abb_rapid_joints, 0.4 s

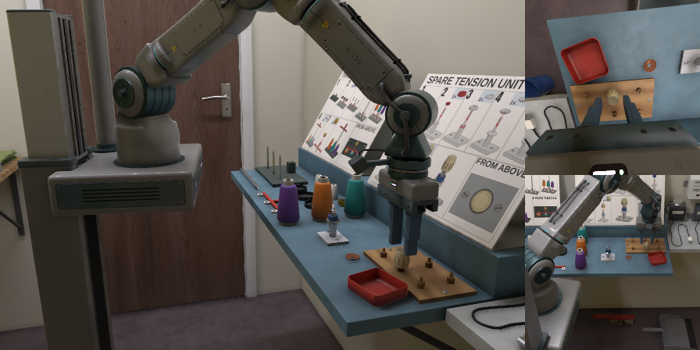R joints 37 53 2 82 -2 45 -45, 545 -351 62, 0 1 -100, -17 99 1, 38. Torso joints 556. Base. Camera 255 -1034 365, 7 97 -25, 100 -7 -1
MoveAbsJ [37.3,52.8,2.0,82.4,-1.7,45.0,-44.6], vmax, fine, tool0;
g_MoveTo 37.8;
Set_torso [556.1];
Set_base [0.0,0.0,0.0];

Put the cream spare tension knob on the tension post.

MoveAbsJ [37.3,54.6,1.9,82.2,-1.8,43.3,-44.5], vmax, fine, tool0;
Set_base [0.1,0.0,0.0];
